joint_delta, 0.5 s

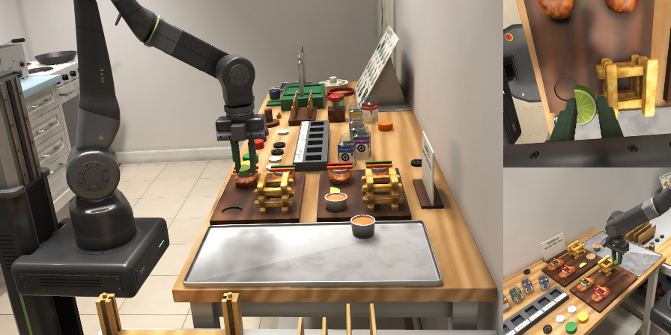R joints -27 17 107 -1 56 -65, 399 95 123, 1 -1 -100, 100 4 1, 24. Torso joints 441. Base. Camera 698 -1141 580, -21 92 -34, 98 19 -9

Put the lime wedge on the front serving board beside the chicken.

R383569582508349604499 B500500500
